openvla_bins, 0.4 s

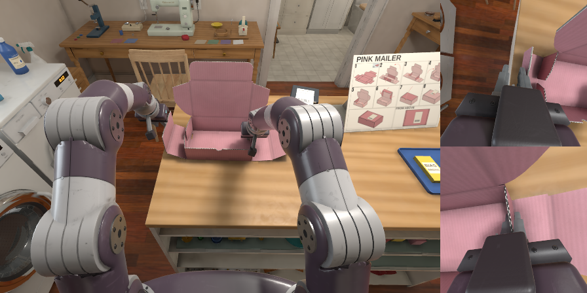R 123 -42 863, 0 18 98, 100 0 0, 6. L -222 -90 804, 2 22 98, 100 3 -3, 22. Base. Head 0 47. Camera 1484, 0 -68 -73

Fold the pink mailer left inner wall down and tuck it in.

128 128 128 128 128 128 1 182 120 115 129 128 127 203 128 128 128 128 128
